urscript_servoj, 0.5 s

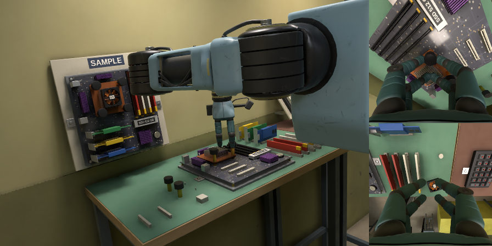R joints 100 82 -96 123 -87 92 -49, 385 -326 126, 0 0 -100, 0 -100 0, 16, tips 19 -16 131, 19 16 131, -19 16 131, -19 -17 131. L joints 90 17 -95 92 -91 85 -145, 451 3 72, 0 0 -100, -77 64 0, 18, tips 19 17 130, 19 -17 131, -19 -5 126, -19 5 126. Torso joints 687. Base. Camera -227 592 350, 82 -54 -22, -57 -82 -11
servoj([1.7370, 1.4354, -1.6709, 2.1554, -1.5190, 1.6106, -0.8529]) # right
rq_move(218) # right
set_thumb([0.019, -0.016, 0.131]) # right
set_index([0.019, 0.016, 0.131]) # right
set_middle([-0.019, 0.016, 0.131]) # right
set_ring([-0.019, -0.017, 0.131]) # right
servoj([1.5636, 0.2934, -1.6566, 1.5983, -1.5840, 1.4808, -2.5343]) # left
rq_move(215) # left
set_thumb([0.019, 0.017, 0.130]) # left
set_index([0.019, -0.017, 0.131]) # left
set_middle([-0.019, -0.005, 0.126]) # left
set_ring([-0.019, 0.005, 0.126]) # left
set_torso([0.687])
set_base([0.000, 0.000, 0.0000])

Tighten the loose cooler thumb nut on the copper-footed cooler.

servoj([1.7371, 1.4368, -1.6709, 2.1570, -1.5191, 1.6104, -0.8528]) # right
set_thumb([0.018, -0.016, 0.131]) # right
set_index([0.019, 0.017, 0.131]) # right
set_ring([-0.019, -0.016, 0.131]) # right
servoj([1.5626, 0.2666, -1.6516, 1.5602, -1.5800, 1.4842, -2.9397]) # left
rq_move(250) # left
set_thumb([0.019, -0.009, 0.118]) # left
set_index([0.019, 0.021, 0.107]) # left
set_middle([-0.019, 0.017, 0.111]) # left
set_ring([-0.019, -0.018, 0.111]) # left
set_base([0.000, 0.000, 0.0002])
